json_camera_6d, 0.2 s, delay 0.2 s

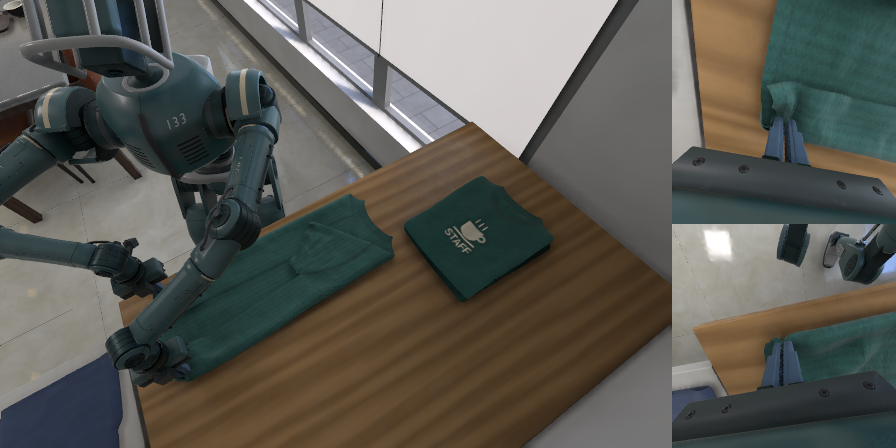R -485 184 880, 6 51 86, 85 -48 22, 2. L -371 354 772, 10 58 81, 85 -48 24, 5. Base. Camera 849, -6 -51 -86
{"right": {"position": [-0.485, 0.184, 0.880], "rotation": [-0.524, -0.719, 0.458, 0.850, -0.476, 0.225], "gripper": 0.002}, "left": {"position": [-0.371, 0.354, 0.772], "rotation": [-0.522, -0.661, 0.539, 0.847, -0.477, 0.235], "gripper": 0.005}, "base": [0.000, 0.000, 0.000]}

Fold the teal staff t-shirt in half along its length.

{"right": {"position": [-0.472, 0.155, 0.849], "rotation": [-0.522, -0.721, 0.456, 0.853, -0.434, 0.290], "gripper": 0.000}, "left": {"position": [-0.359, 0.326, 0.740], "rotation": [-0.524, -0.683, 0.509, 0.851, -0.435, 0.293], "gripper": 0.000}, "base": [0.000, 0.000, 0.000]}
